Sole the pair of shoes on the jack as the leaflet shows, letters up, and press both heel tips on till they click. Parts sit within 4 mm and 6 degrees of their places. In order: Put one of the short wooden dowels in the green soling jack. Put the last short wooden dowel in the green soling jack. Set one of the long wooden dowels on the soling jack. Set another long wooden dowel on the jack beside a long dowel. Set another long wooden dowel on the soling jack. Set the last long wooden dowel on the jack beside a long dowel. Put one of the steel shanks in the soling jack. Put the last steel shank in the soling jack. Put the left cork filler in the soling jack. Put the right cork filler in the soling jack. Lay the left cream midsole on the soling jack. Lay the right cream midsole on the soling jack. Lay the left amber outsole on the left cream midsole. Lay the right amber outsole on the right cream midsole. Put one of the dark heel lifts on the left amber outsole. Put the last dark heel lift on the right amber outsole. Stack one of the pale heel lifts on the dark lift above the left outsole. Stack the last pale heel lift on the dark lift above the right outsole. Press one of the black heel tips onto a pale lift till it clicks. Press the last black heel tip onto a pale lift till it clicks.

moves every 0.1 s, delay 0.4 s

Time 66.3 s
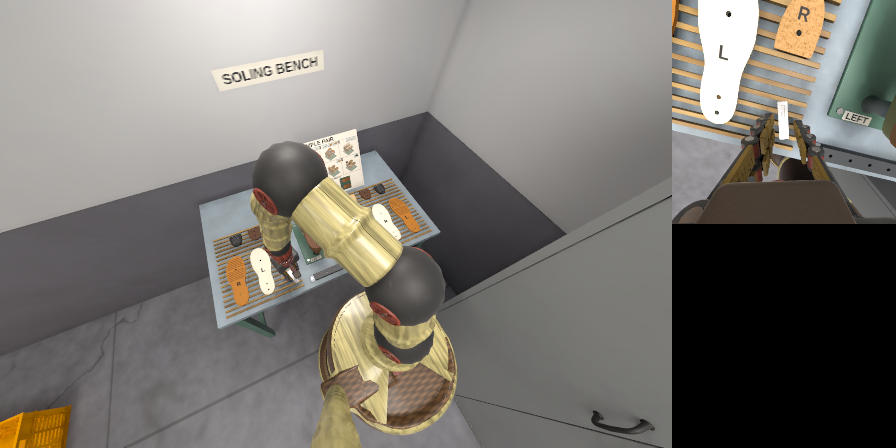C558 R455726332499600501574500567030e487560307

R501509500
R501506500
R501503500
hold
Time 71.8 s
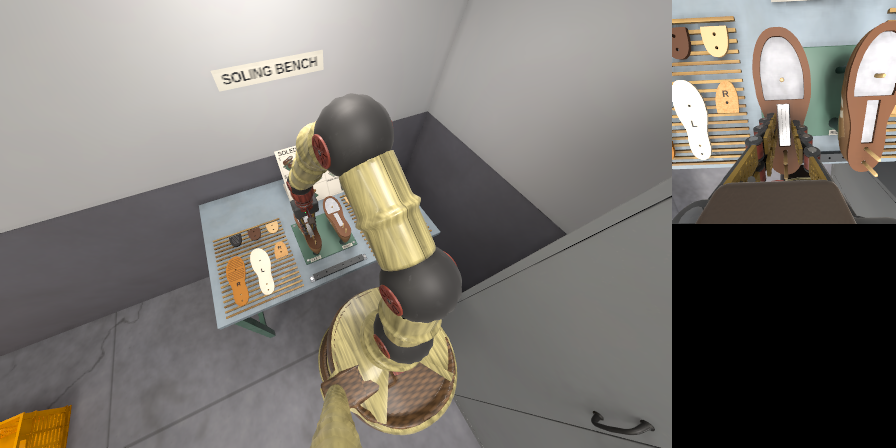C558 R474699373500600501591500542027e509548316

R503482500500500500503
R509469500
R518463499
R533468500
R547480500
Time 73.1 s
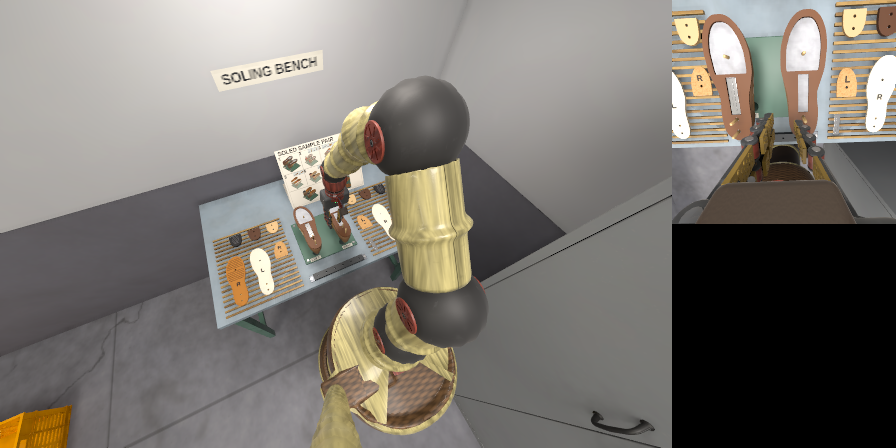C558 R503686373499600501591501542031e526539306

R546531499
R538540499
R528548499
R520552499
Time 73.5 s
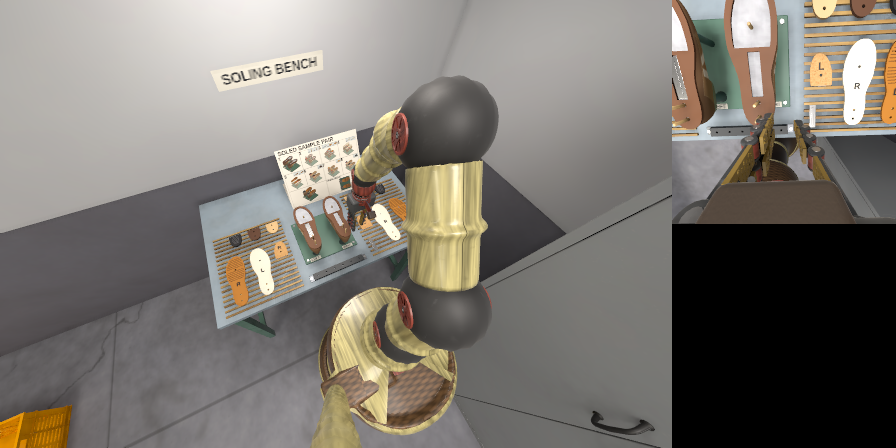C558 R526692373499600501591501542031e534540309

R512550498
R507544498
R503532498
R501521498
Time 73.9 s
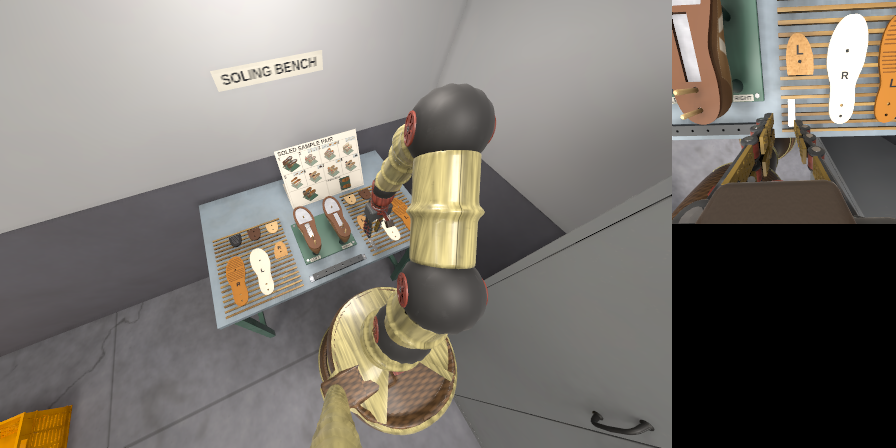C558 R542708373499600500591501542031e541548321

R500510499
hold
R499499499
hold
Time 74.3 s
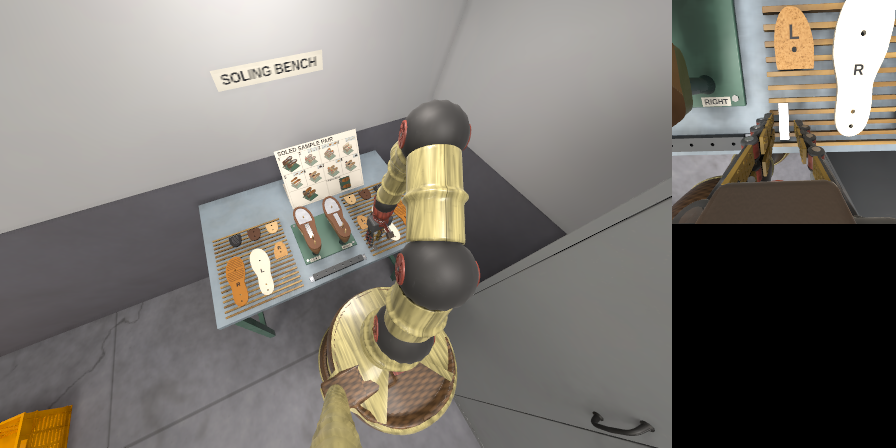C558 R546726372499600500591501542031e543560333

hold
hold
hold
hold
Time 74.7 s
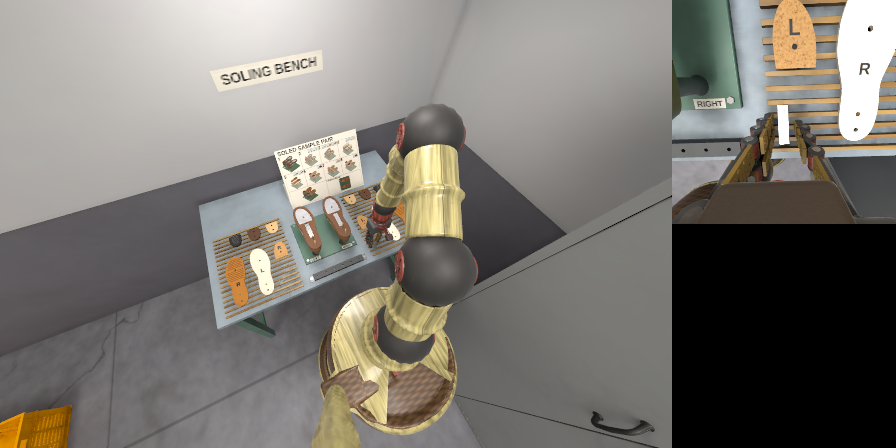C558 R546729373500600501591500542031e543563335

R499498498
hold
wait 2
R500503498
R501507498
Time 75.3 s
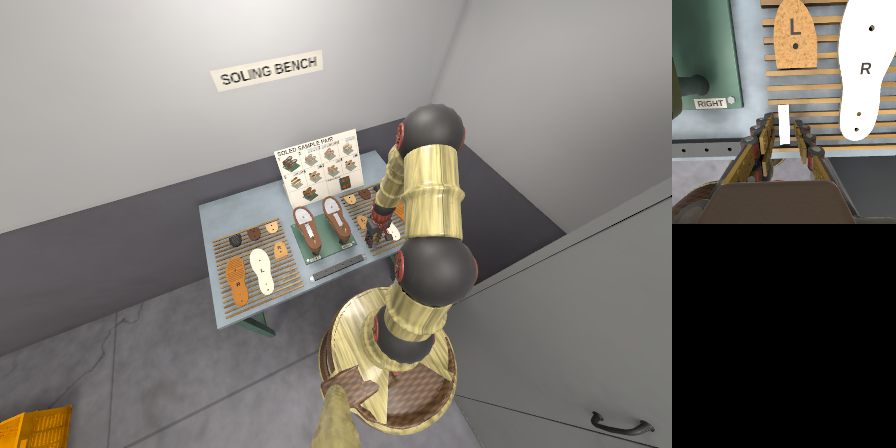C558 R545729373500600501591500542031e543563335

R501509497
R501507498
hold
R500503498
hold
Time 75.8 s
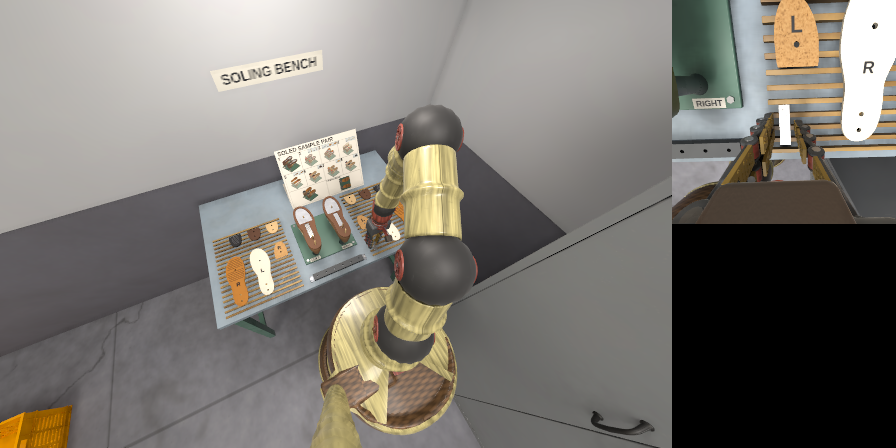C558 R545731372500600501591500542031e543564336

hold
R500503498500500500490
R500503498500500500490
R500503498500500500490
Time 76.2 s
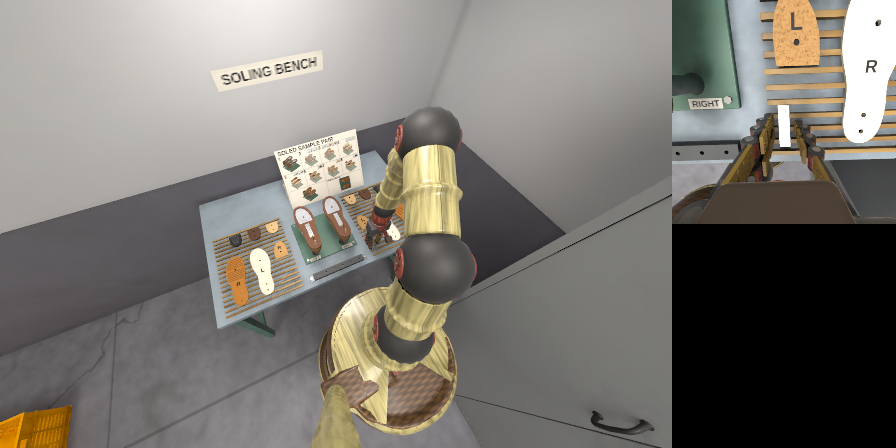C558 R546732373500600501591500542031e543565337

hold
R500503498500500500490
R500503498500500500492
hold
hold
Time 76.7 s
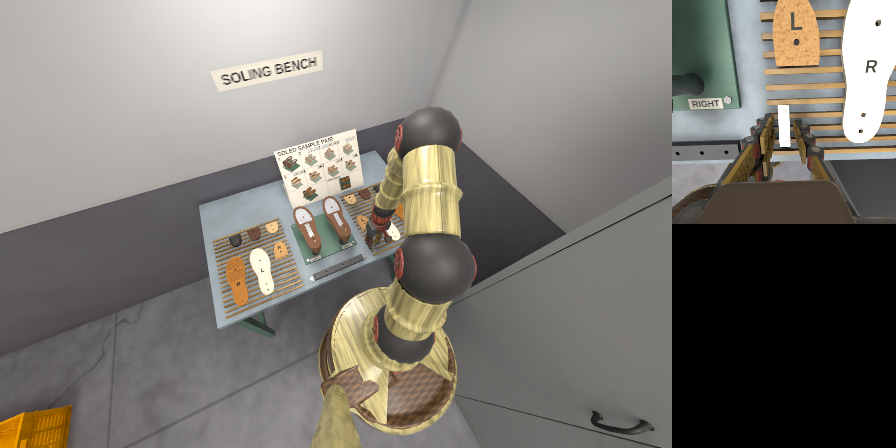C558 R546732373500600501591500542027e543565337

R500502498
hold
R500498498
R500491498
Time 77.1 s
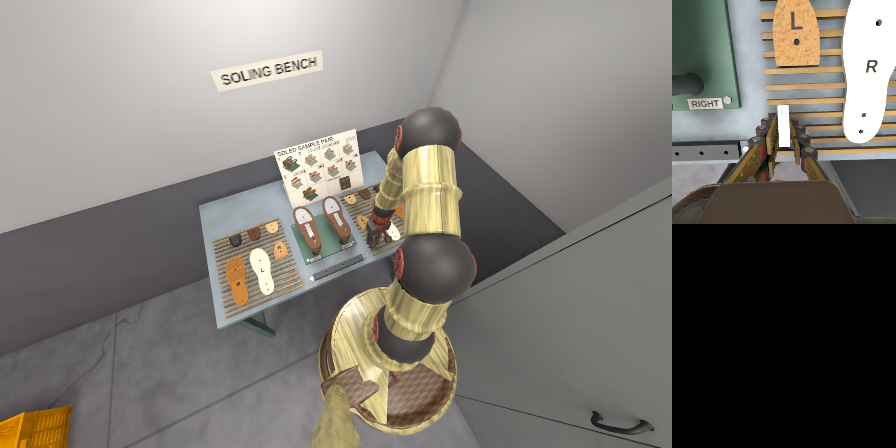C558 R546732373500600501591500542018e543565337

R499479499
R498465500
R492456502
R485452504
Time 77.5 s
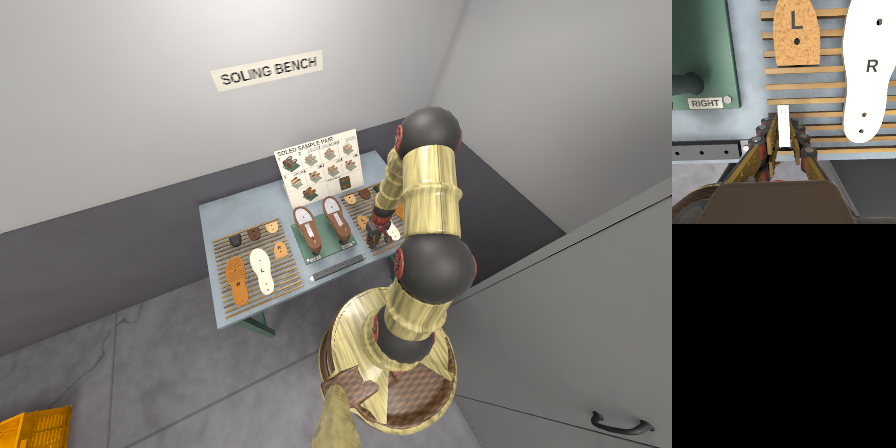C558 R546732372500600501591500543017e543565336

R477453508
R471455510
R465459512500501501500
R461463513
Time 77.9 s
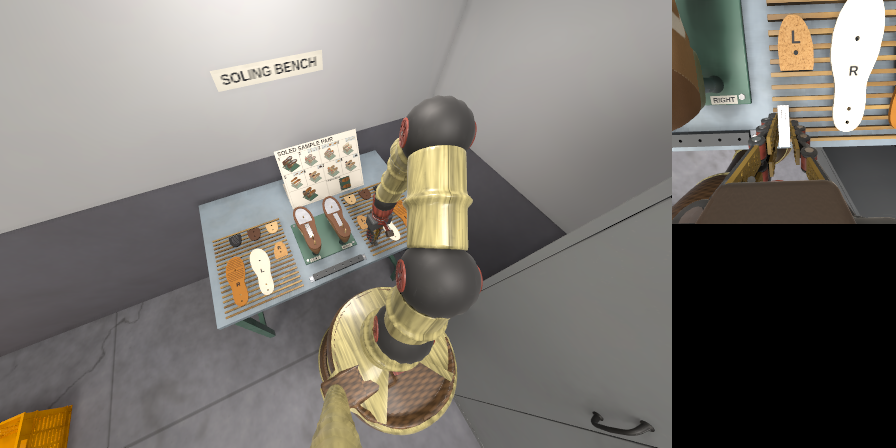C558 R543718373500600502591499542017e542556328

R459467514
R457469515
R457475515
R458483515
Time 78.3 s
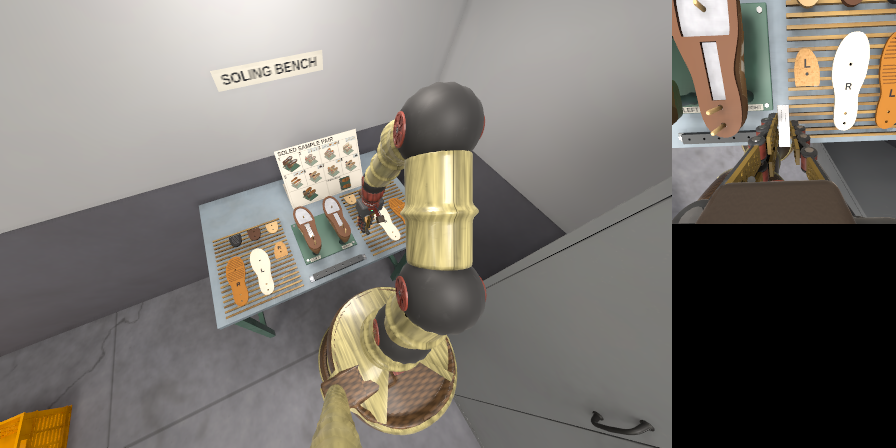C558 R531700377500600502591499542017e536546317

R465499511
R475515508
R485523505
R494520502
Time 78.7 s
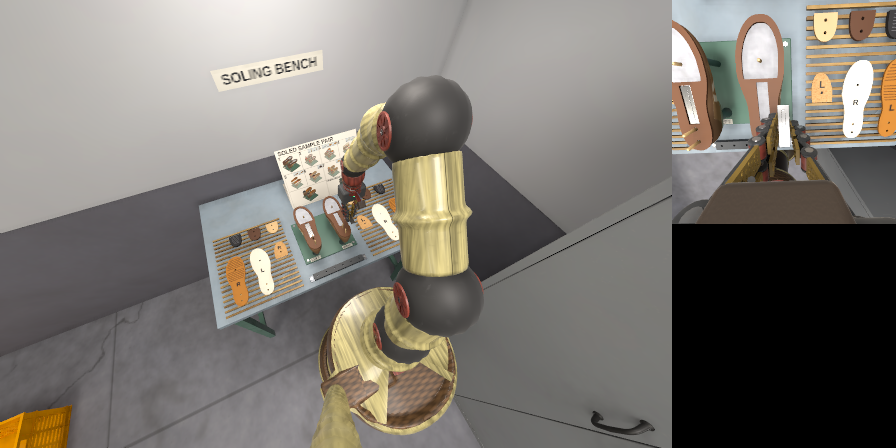C558 R514689384500600501591499542017e530542313

R499512500
hold
R501500498500500500500
hold
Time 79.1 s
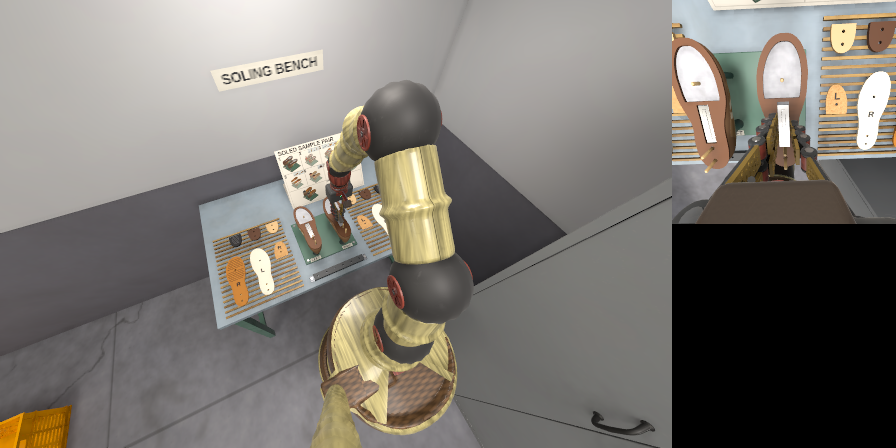C558 R504695387500600501591500542017e524546319

hold
hold
hold
hold
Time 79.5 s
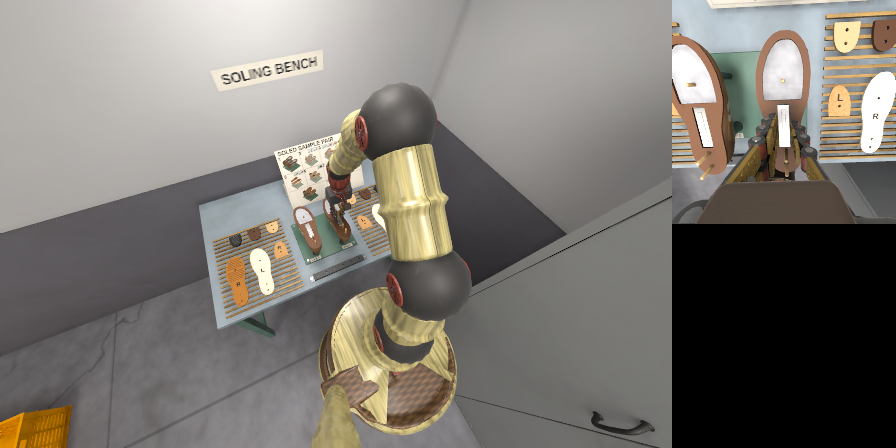C558 R504698387499600501591500542017e523548321

R502499499
hold
hold
hold
R501501499
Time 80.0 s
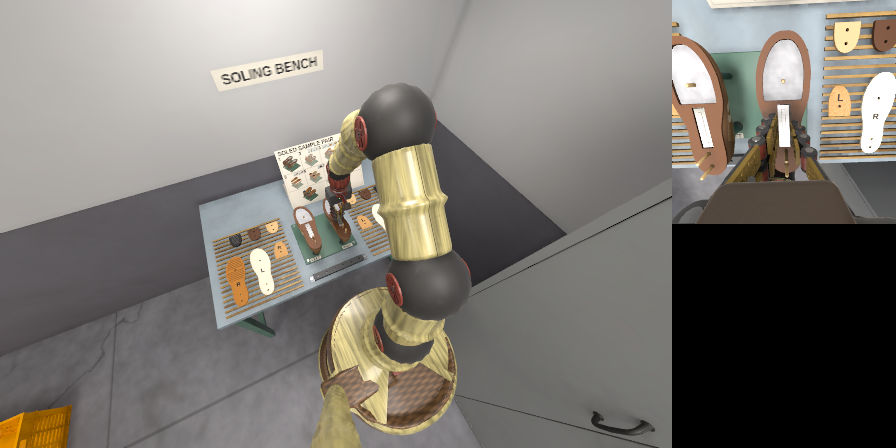C558 R504698387500600501591500542017e523548321

R501504499
R501504499
hold
R501499499
hold
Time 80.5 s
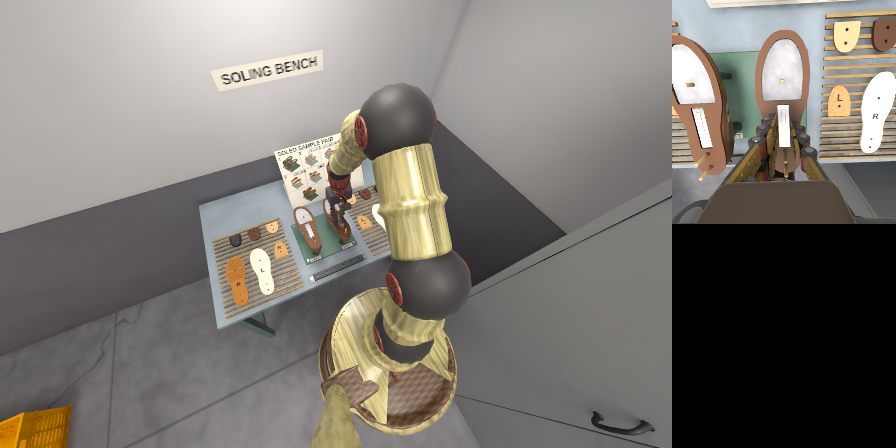C558 R504698387500600501591500542017e523548321

hold
R501499499500500500510
hold
hold
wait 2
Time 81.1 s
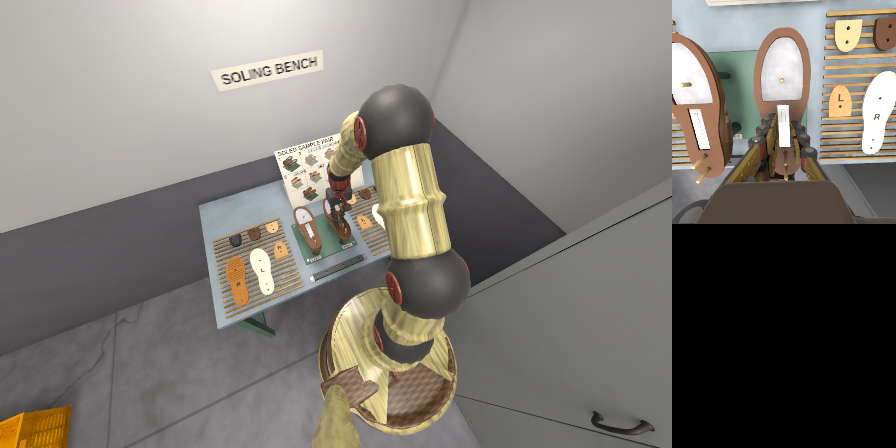C558 R505699387500600501591500542017e523549322

hold
hold
hold
R502493500500500500540
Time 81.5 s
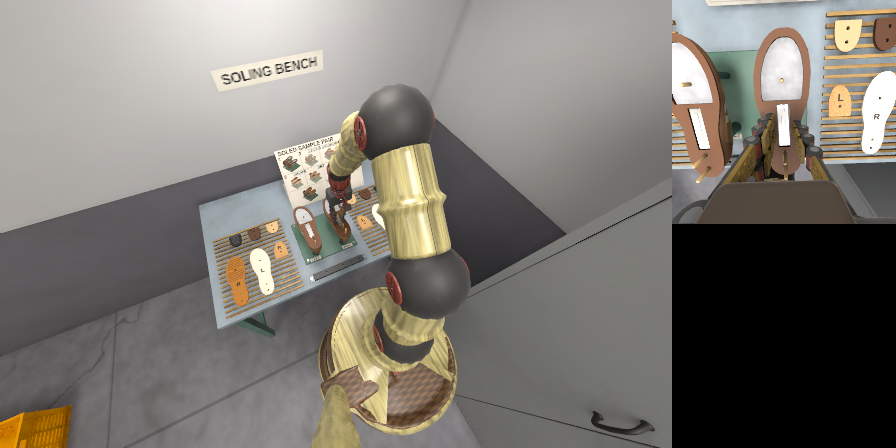C558 R505699387500600501591500542027e523549322

R505486501500500500540
R515482506500500500540
R527484509500499500540
R539490515500498500540
R546498518500498500540
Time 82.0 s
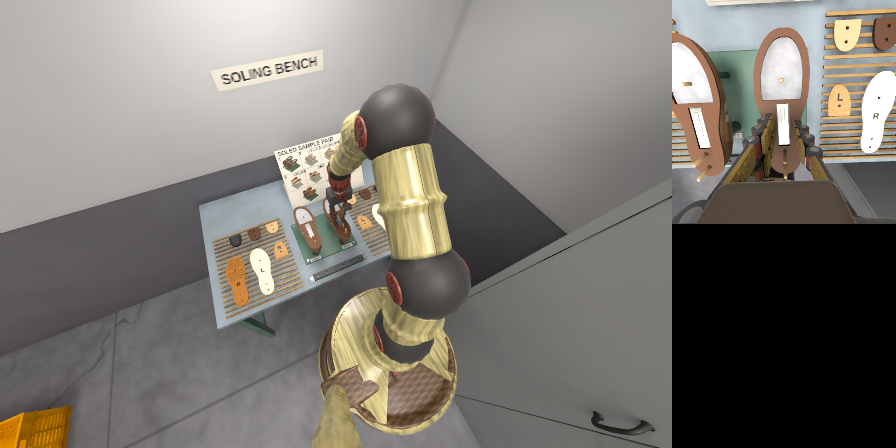C558 R505698387500600501591500542028e523549322

R547509518500497500535
R543518517500497500500
R536529513500498499500
R528538511501498499500
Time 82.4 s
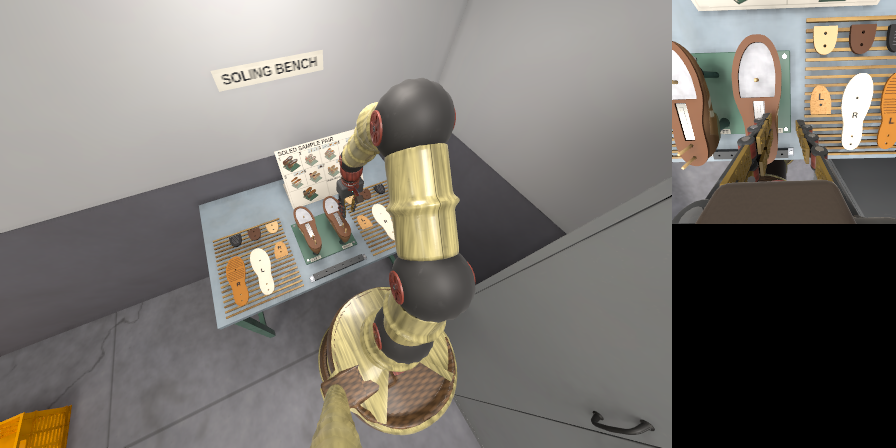C558 R517693392500600501590500543040e529546321

R519545506
R512547503
R506544501
R503538500
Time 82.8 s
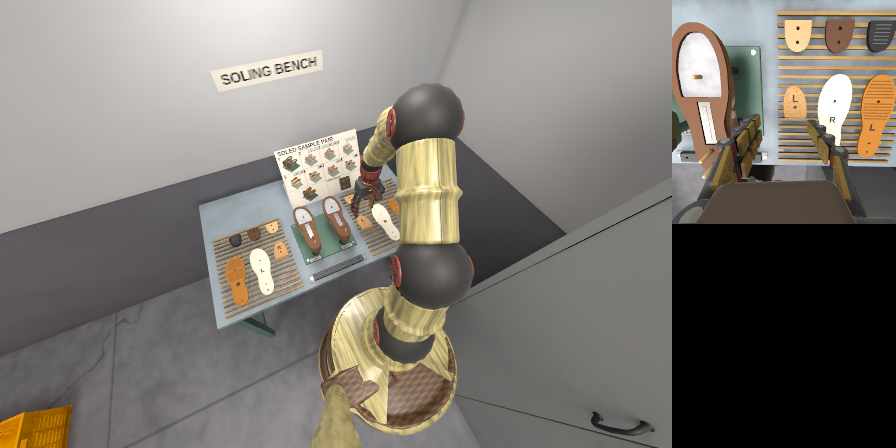C558 R534702398499600500589501546071e536552329

R501527499
R500517498
R499507498
R499502499
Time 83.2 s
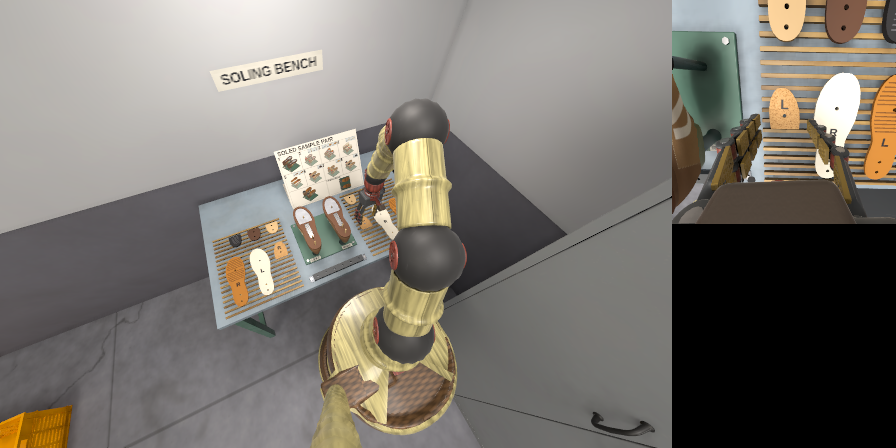C558 R539722400499600500588501547071e539564340

hold
hold
hold
hold
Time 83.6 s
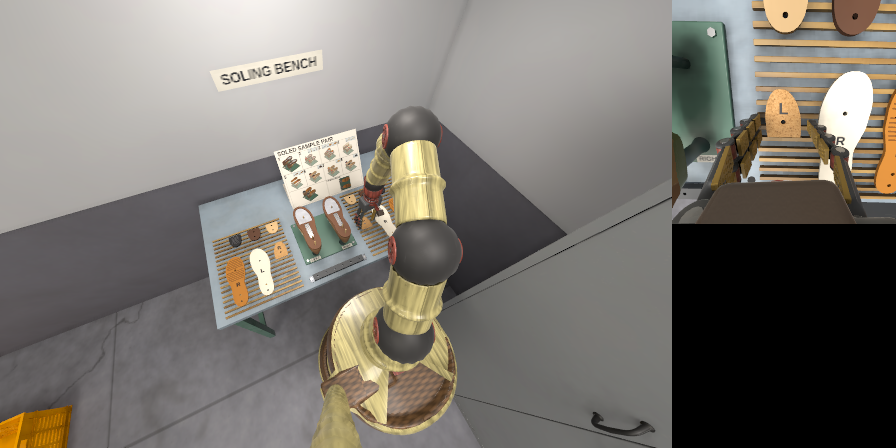C558 R539728400500600501588500547071e539570344

hold
R499497498
hold
hold
R499499499
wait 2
R500502498
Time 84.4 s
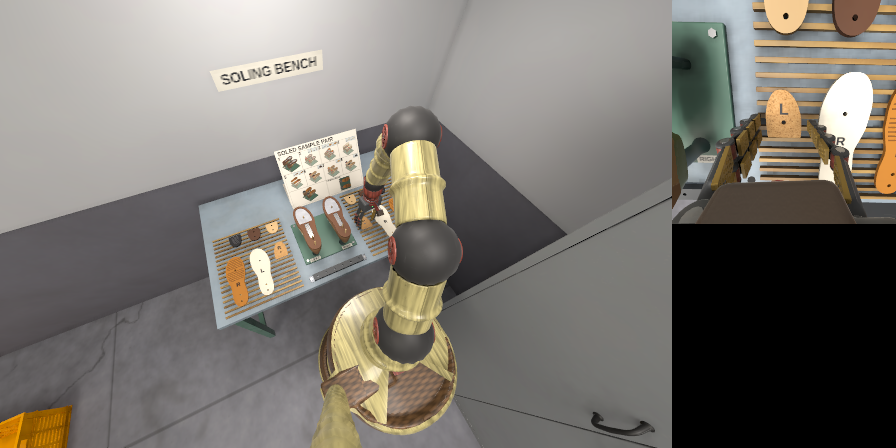C558 R539728400500600501588500547071e539569344

R500507497
R500509497
R501507498
R501504498
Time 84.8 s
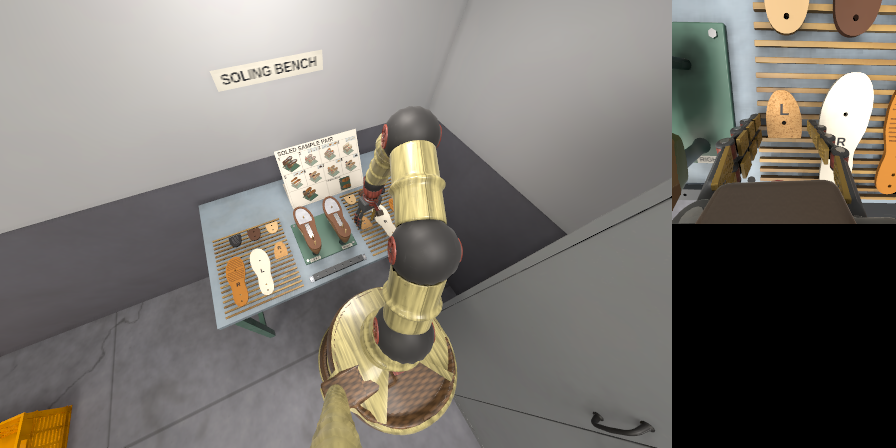C558 R538728400500600501588500547071e539570345

R500501498
hold
hold
hold
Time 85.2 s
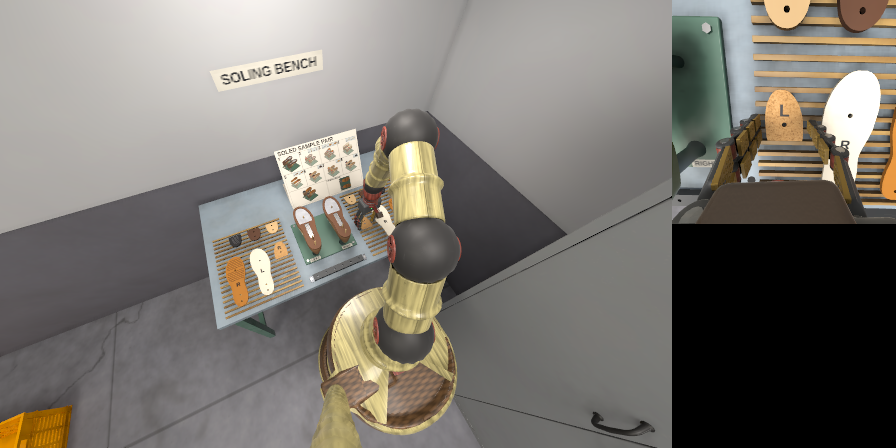C558 R539732400500600501588500547071e539572346

hold
R499499499500501500482
hold
R500499498500500500500
hold
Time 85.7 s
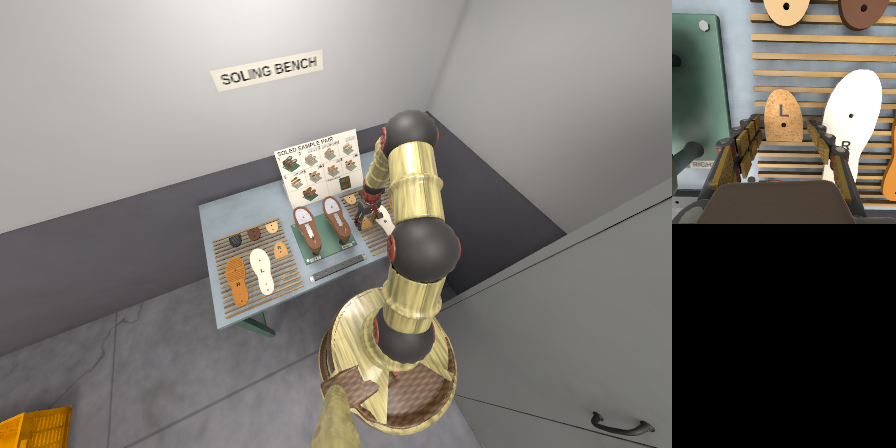C558 R539732400500600501588500547071e539572346

hold
R499499499
hold
hold
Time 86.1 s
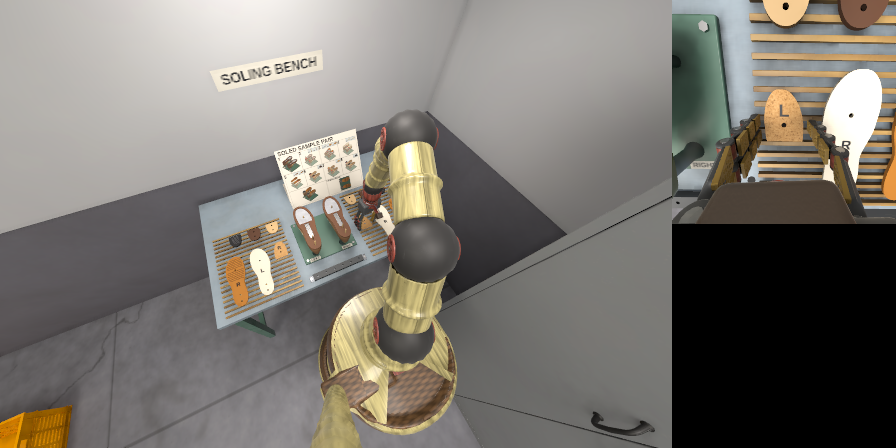C558 R539732400500600501588500547070e539572346

R500496499
R500489499500500500494
R499476499
R498463499
R494454499
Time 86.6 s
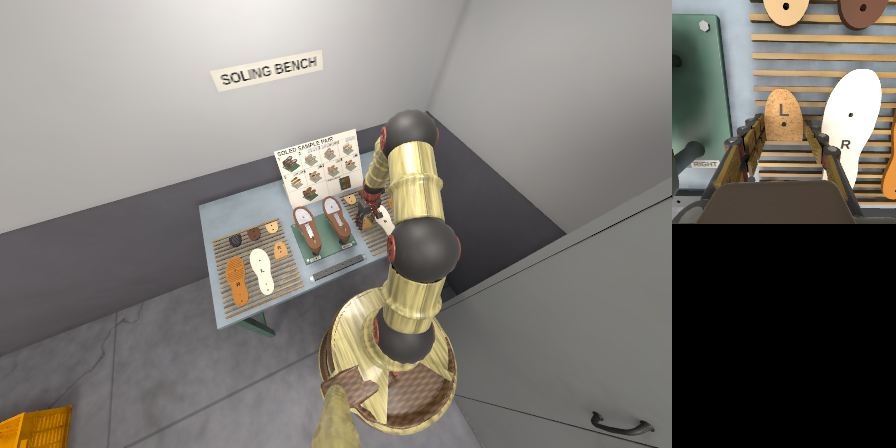C558 R539732400500600501588500547058e538572347

R490450497
R483449496
R474451495
R465458493
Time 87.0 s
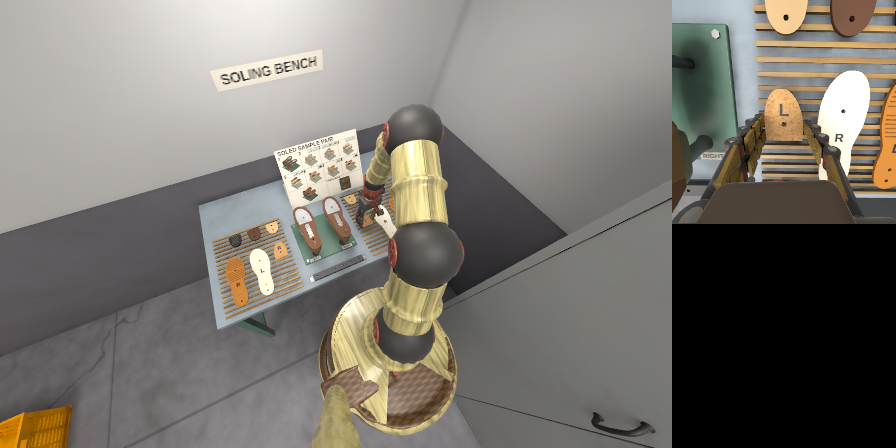C558 R538724399500600501588499547058e538566341

R457467492
R452476491
R448483490
R447487490
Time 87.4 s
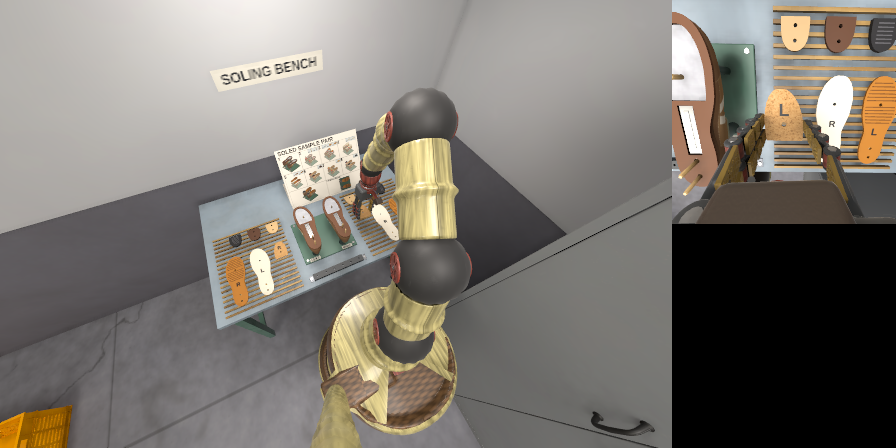C558 R532704398500600502588499547058e535554330

R447488489
R447488489
R447489489
R447491490
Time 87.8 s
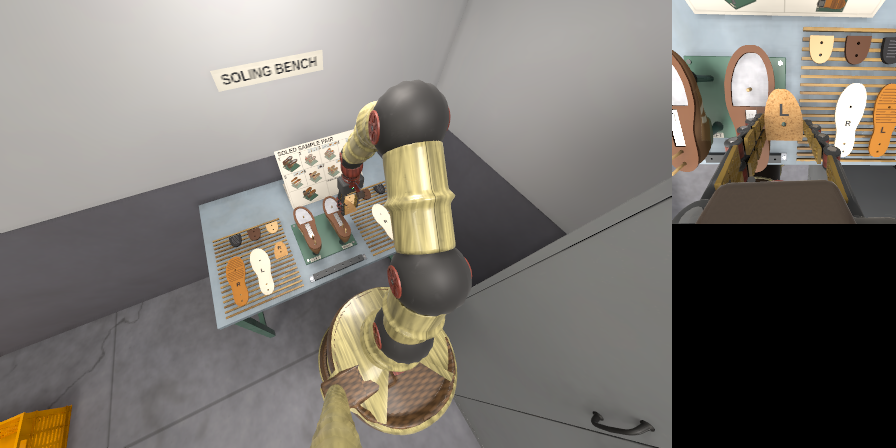C558 R513693395501600501588499547058e527548323

R446494490
R451502491
R460512492
R473517494
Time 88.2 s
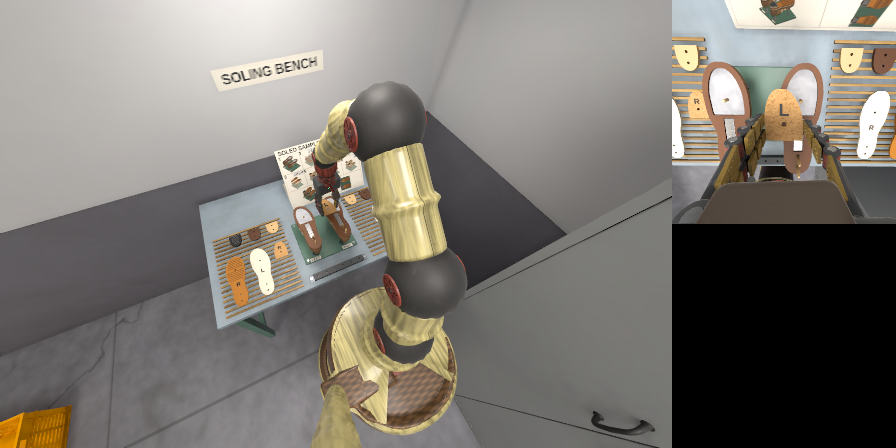C558 R491689391501600501588499547058e518547319

R487517497
R497512499
hold
hold
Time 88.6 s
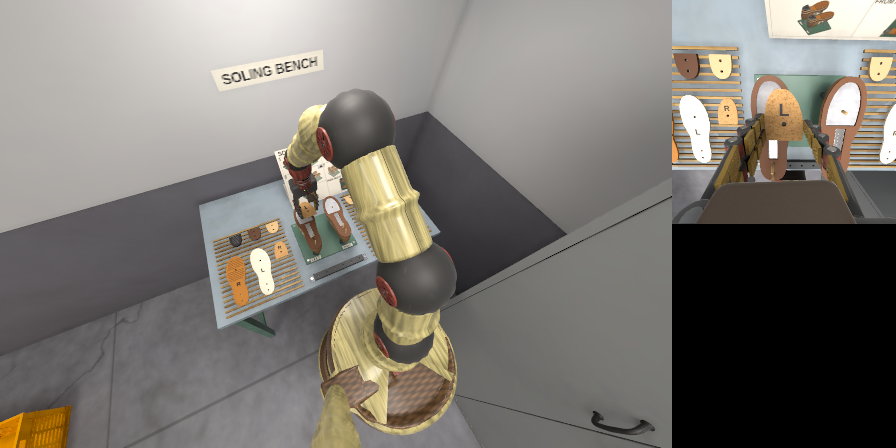C558 R471690388501600501588499547058e509550320

hold
hold
hold
hold
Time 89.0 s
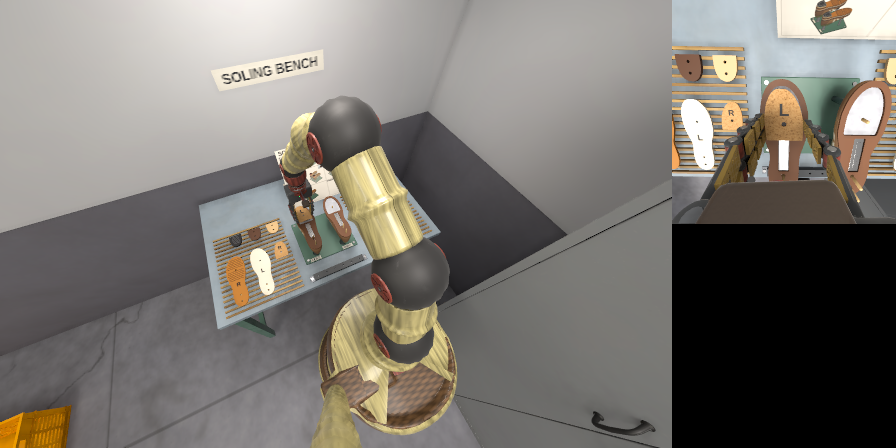C558 R467695387500600501588500547058e506553321

hold
hold
R503498500
hold
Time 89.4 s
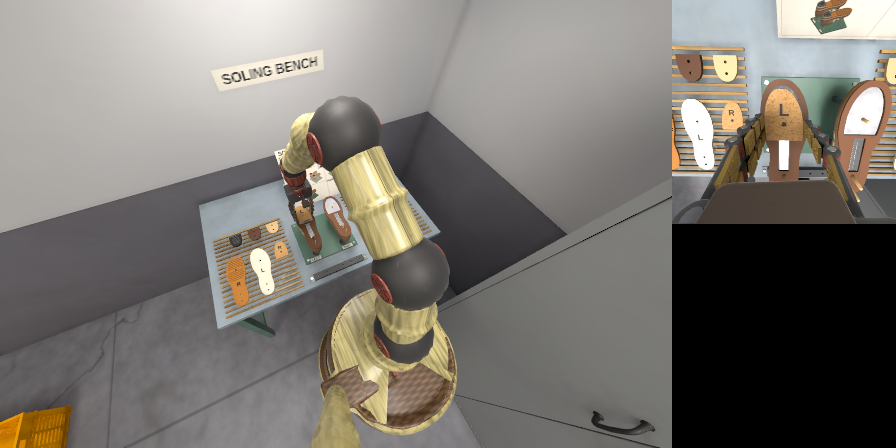C558 R467695387500600501588500547058e506553322

R503499499
R502499499
hold
hold
R500501501
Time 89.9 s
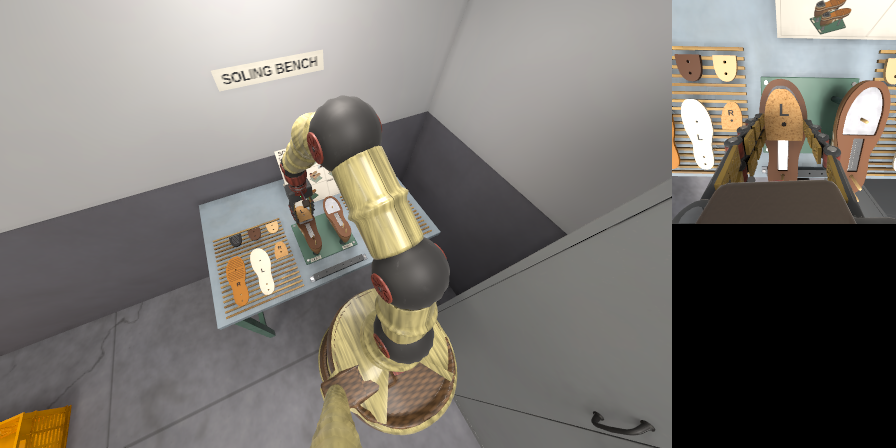C558 R468695387500600501588500547058e506553322

R500504502
R500508501
R501509500
hold
R501500500
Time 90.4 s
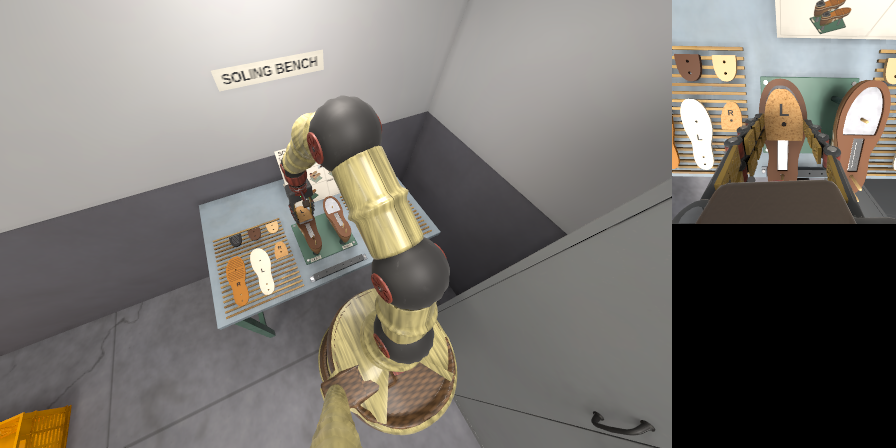C558 R468696387500600501588500547058e506553322

hold
hold
R501499499
hold
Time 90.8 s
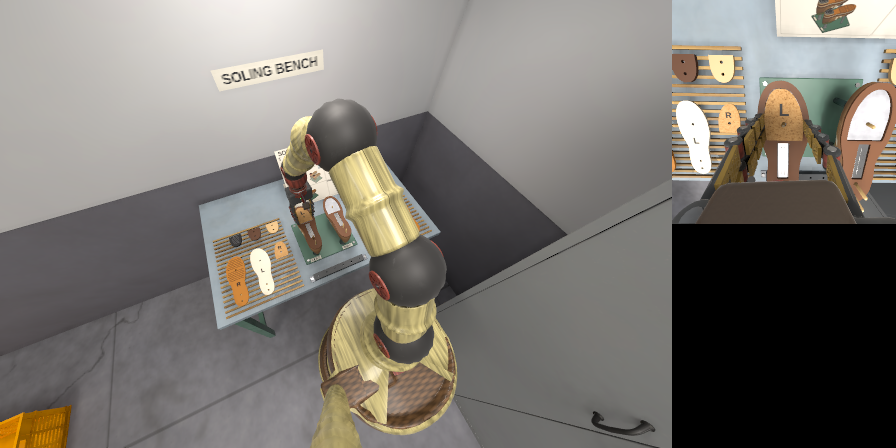C558 R467699388500600501588500547058e505555324

hold
hold
hold
R501499499500500500511
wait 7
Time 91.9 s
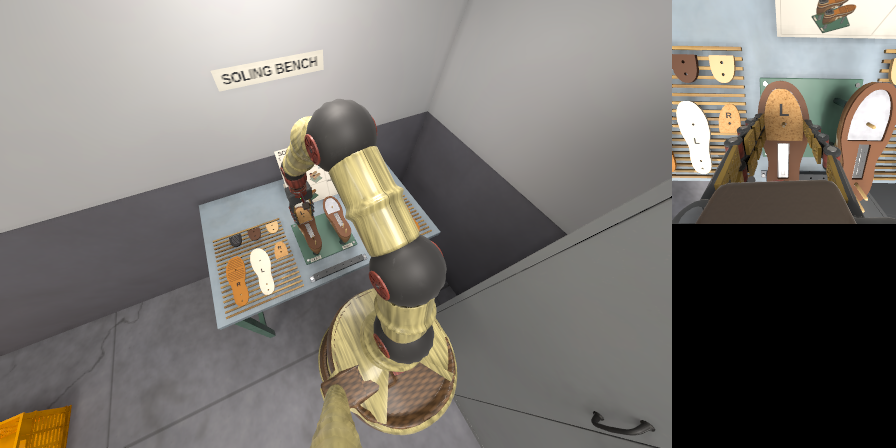C558 R467699388500600501588500547058e505555324

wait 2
R500491498
R497485496
R489482488
R480486478500502500500
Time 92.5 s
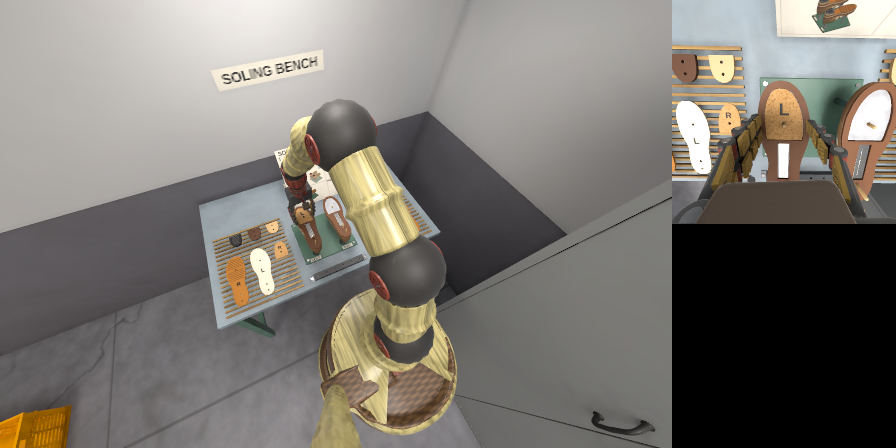C558 R467699388500600501588500547069e505555324

R470491470500504500500
R465499466500506500500
R465508465500506500500
R467517467500506500500
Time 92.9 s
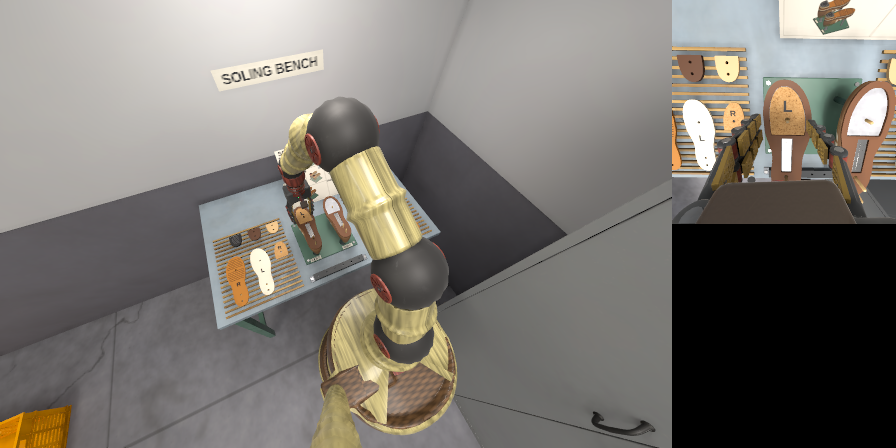C558 R465695385500600501588500547069e505552320

R473528472499505501500
R479537478499504501500
R486544485
R491547489
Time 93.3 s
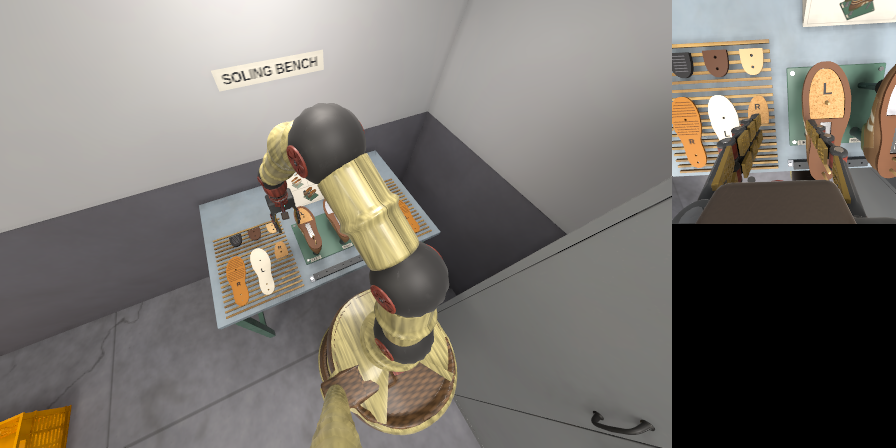C558 R451695373500600502592499540069e499551314

R496544493
R499537496
R501527498
R501517500
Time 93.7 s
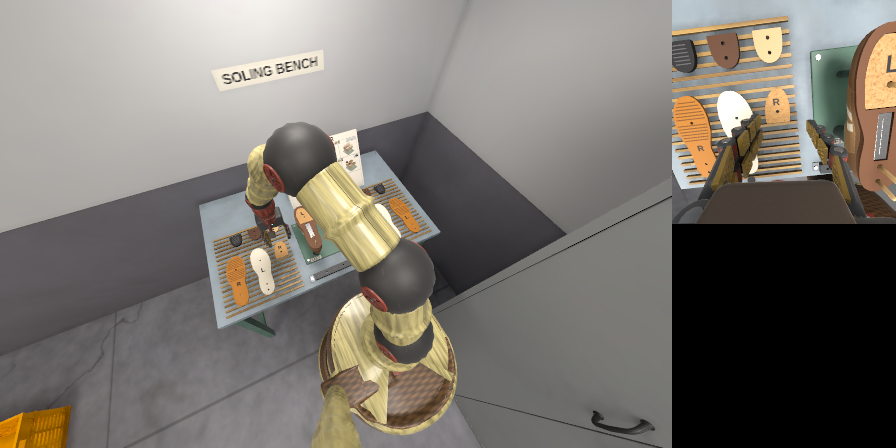C558 R441709363501600501594499535069e489559316

R501508500
hold
hold
hold
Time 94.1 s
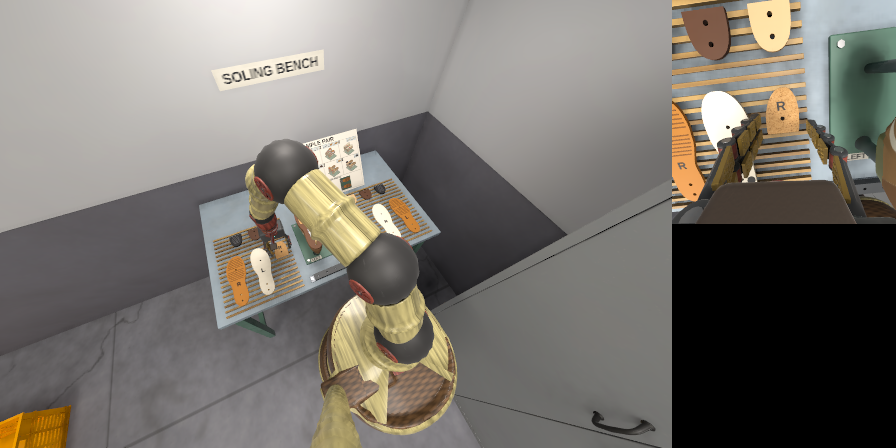C558 R440726361501600500594499535069e482570320

R502502499
R501506499
R501508499
R500506500
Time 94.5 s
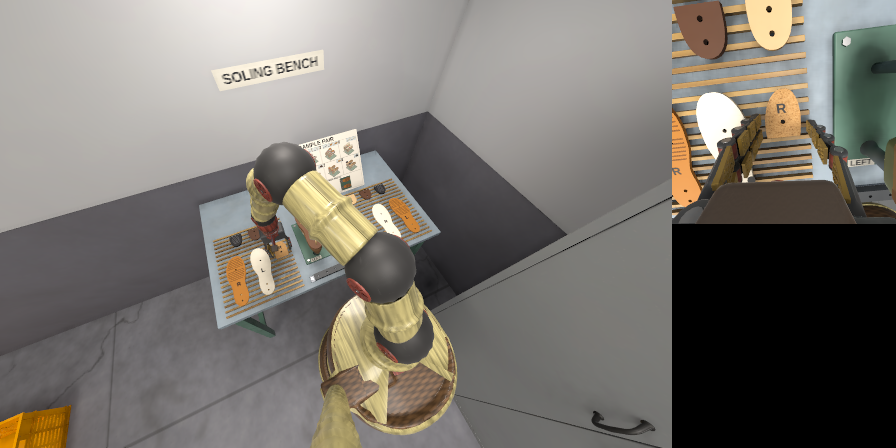C558 R439728361500600501594500535069e481571321

R500503499
hold
hold
hold
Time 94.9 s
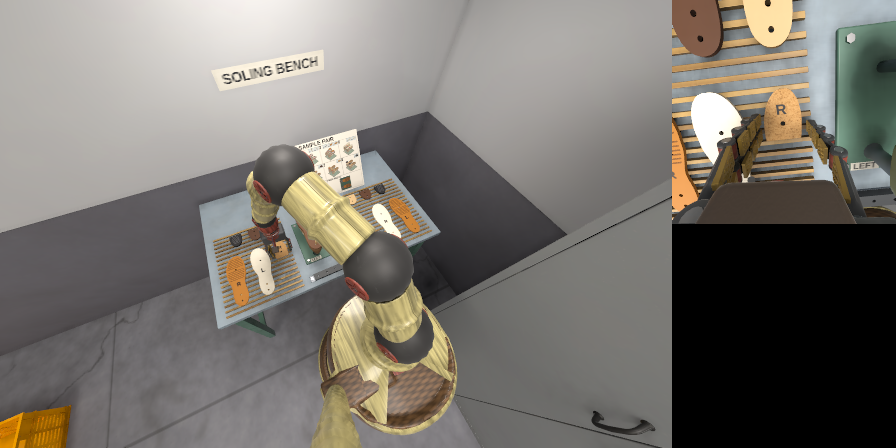C558 R439731361500600501594500535069e480573322

R501498500500500500484
hold
hold
hold
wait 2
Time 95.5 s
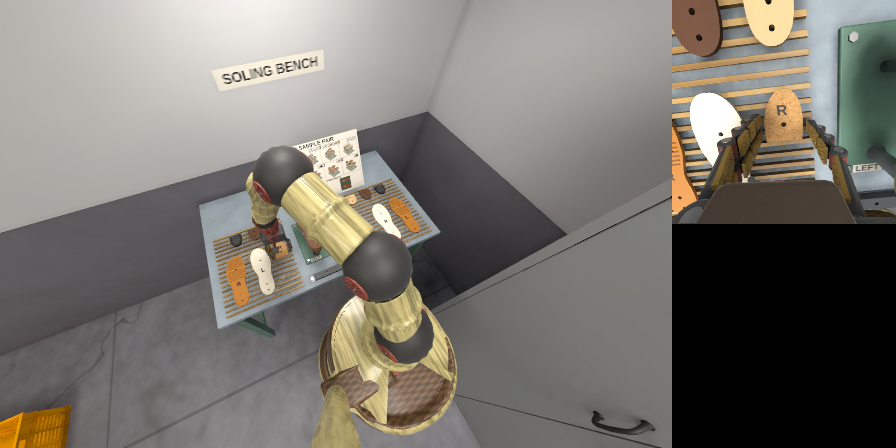C558 R439732361500600501594500535069e480574322

hold
hold
R502498499501500500495
R502492499
